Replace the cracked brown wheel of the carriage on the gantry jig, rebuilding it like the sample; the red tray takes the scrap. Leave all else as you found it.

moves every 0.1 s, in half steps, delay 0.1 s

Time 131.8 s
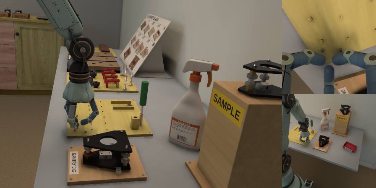C521 R458603451500600500571500430013t500485632i513507632m487507633e406474432

R576464449500600500500
R578466447500604500500
R576466449498602500500
R574466449498602500500
R572468451498598498500
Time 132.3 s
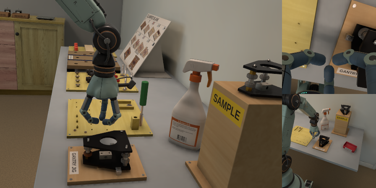C521 R478593437499600500486500401013t500485632i513507632m487507633e411476427

R564470455498588498500
R551476466500570498500
R535484476500548500500
R519492487498526500500
hold
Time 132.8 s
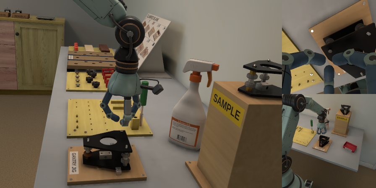C521 R492586428500600500428500431013t500485632i513507632m487507633e417480423

R500500500500502500500
R500500500
hold
R500506500
R498516500
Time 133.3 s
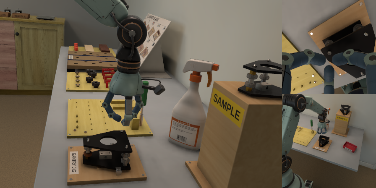C521 R493586427500600500426500433013t500485632i513507632m487507633e418481423

R496526500
R498530500
R500528500
R500522500
R500514500
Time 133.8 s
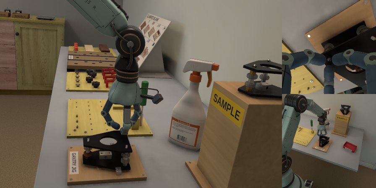C521 R492593427500600500426500432013t500485632i513507632m487507633e420483423

hold
hold
Rt500505500i496498500m504497500
hold
Ri496498500m504497500
Rt500504501i496497500m505498500
